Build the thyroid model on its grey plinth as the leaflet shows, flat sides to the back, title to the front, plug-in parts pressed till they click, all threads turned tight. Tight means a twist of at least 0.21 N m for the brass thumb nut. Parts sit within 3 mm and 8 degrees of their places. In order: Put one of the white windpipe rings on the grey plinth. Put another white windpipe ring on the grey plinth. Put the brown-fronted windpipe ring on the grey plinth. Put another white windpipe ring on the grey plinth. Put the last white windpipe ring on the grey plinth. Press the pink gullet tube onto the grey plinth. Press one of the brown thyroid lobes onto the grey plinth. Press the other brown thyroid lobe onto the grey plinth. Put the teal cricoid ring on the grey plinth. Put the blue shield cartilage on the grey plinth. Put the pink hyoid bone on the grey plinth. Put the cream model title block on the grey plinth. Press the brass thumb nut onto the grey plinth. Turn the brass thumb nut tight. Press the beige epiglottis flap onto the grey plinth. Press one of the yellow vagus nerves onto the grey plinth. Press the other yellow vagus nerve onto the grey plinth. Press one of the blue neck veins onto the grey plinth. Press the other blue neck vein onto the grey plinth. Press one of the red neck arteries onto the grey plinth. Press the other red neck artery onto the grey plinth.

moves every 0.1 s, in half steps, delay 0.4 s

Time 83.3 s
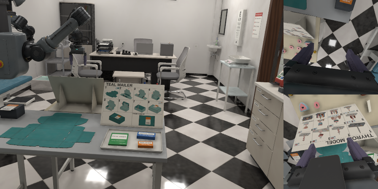C516 R383580717500600500600500494094e407494647 L295576715500600500400500506094e224475692

hold
R493492507502500504500
R483478518508500510500
R474464528513500516500
R469454532515500520500
R471456529514500519500
R479466520510500514500
R488480511506498509500
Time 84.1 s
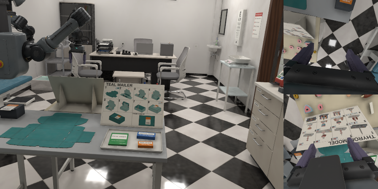C516 R381577720495600504600505494094e407494646 L295576715500600500400500506094e224475692

hold
hold
R502500501
R502496501 L500496500
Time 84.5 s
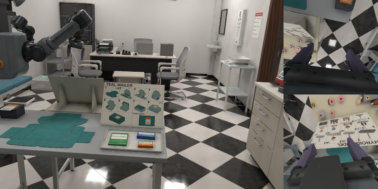C516 R375568725483598513598518496094e410498643 L295576715500600500400500506094e224475692

R500484500e498482499 L500484500e500484500
R500468500e500466500 L500468500e502468501
R500458500e500458500 L502458501e500458500
R500450500e497456498 L500450500e498456496
R500450500e497456498 L500450500e498458496
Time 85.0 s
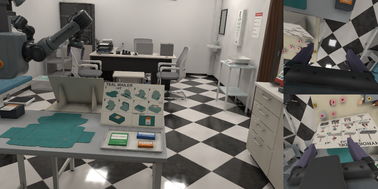C516 R375568725482597513598519496094e410498643 L295575715500600500400500506094e224475692

R500458500e500460500 L500458500e498460499
R500464500e500462500 L500464500e502462501
R500464500e500462500 L500464500e502462501
R500460500e500460500 L500462500e500460500
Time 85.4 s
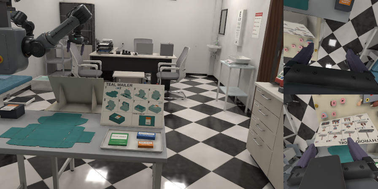C516 R375559725482597514598519496094e410489642 L295566715500600500400500506094e224467691

R500460500e500460500 L500462500e500460500
R500464500e500462500 L500462500e502462501
R500472500e503466502 L500470500e502464504
R500484500e506478502 L500484500e503474507
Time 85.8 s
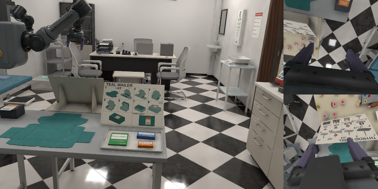C516 R375551725482597513598519496094e410480642 L295558715500600500400500506094e224458691

hold
hold
hold
hold
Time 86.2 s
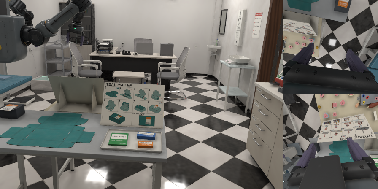C516 R375541725482597513598519496094e410472642 L295549716500600500400500506094e224449691

hold
B500498498
B500493492
B500486485
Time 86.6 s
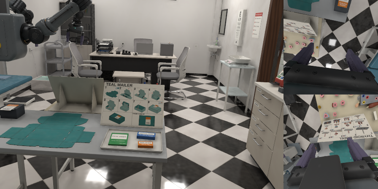C516 R375541725482597513598519496094e411471643 L295549715500600500400500506094e225448692

B500478477
B501471470
B502464463
B503458457
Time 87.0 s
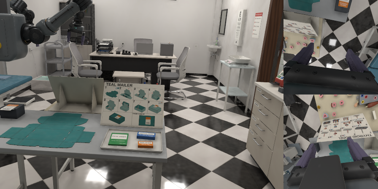C516 R378541724482597514598519495094e412471641 L298548715500600500400500508094e226448693

B504453451
B507448446
B509443441
B509439437
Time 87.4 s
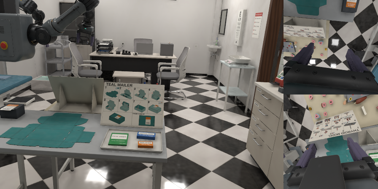C516 R401541713483597516597519485094e424471629 L320548713500600500402500518094e244448697

B509436434
B510434431
B510433429
B510431428
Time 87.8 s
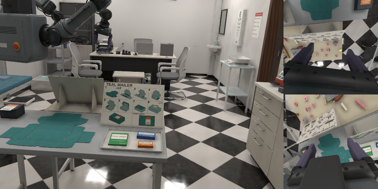C516 R437541692486597518593519468094e444471606 L357548706500600500406500535094e278448702

B510431428
B509431429
B509433430
B509435432
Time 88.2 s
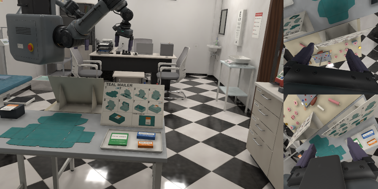C516 R476541658490597521584519449094e464471573 L401548689500600500416500554094e322448703

B509438435
B509441439
B509446443
B508451448
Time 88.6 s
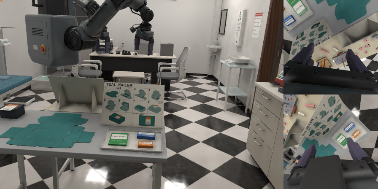C516 R507541616495597523571519432094e477471535 L441548662500600500430500571094e367448693

B507456453
B507461460
B506468467
B505475473
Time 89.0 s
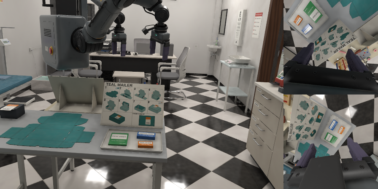C516 R526541575500597523557519420094e481471500 L469548633500600500444500583094e404448677

B503482480
B502489488
hold
hold
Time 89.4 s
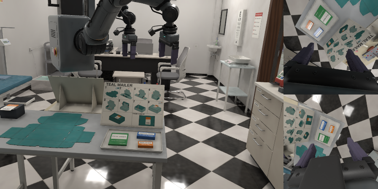C516 R533541551502597523548519414094e480471477 L483548614500600500454500589094e426448662

hold
hold
hold
hold
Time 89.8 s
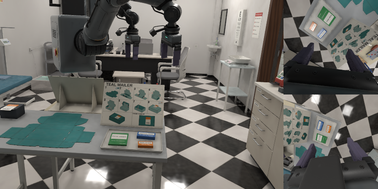C516 R534541541503597523544519412094e479471470 L487548607500600500457500590094e432448657

L499498498498500501500
L500498496496498500500
L501496493492496502500
L502492490488496504500
L503490487484494504500
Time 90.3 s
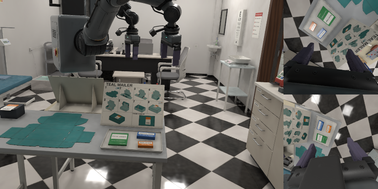C516 R534541542503597523544519412094e479471470 L487548607500600500457500590094e432448657

L503488487480492505500
L503484487478492505500e509524554
L504480487476490505500e508530561
L506478490472488507500
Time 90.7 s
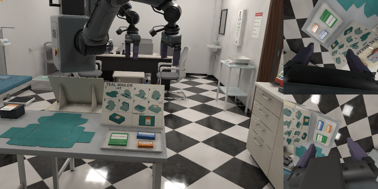C516 R534541541503597523544519412094e479471470 L487547605498600494455505589094e433449661

L510474493469486509500
L513470498467484510500
L515466504465482511500e500554576
L517466512463480512500e496562581
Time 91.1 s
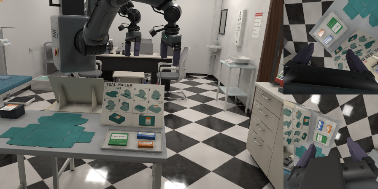C516 R534541542503597523544519412094e479471470 L488544602495597477449517584094e435455672

L521466523462478513500e489568580
L524466535462474514500e481574579
L527466545461472515500
L530472559459472516500
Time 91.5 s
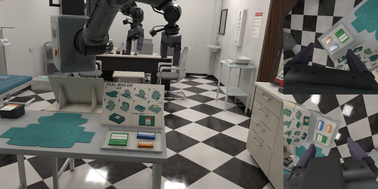C516 R534541541503597523544519412094e479471470 L491537602493588453437533571094e435464688

L530478572459470516500
L528484587460468518500e447592563
L526494601461466520500e438592556
L521504613463464521500e428588548
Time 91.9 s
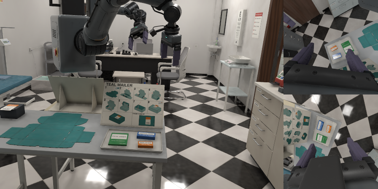C516 R534541542503597523544519412094e479471470 L495530608495572431424542549094e431480705

L513512623463462521500e418582537
L505524634464460522500e409580528
L494536644467458523500
L483548648471456523500
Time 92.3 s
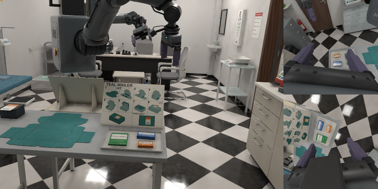C516 R534541541503597523544519412094e479471470 L502526629508545411409539511094e419500719

L470558649472456525500
L458570651474454529500
L441580650477452530500
L427584649480450532500
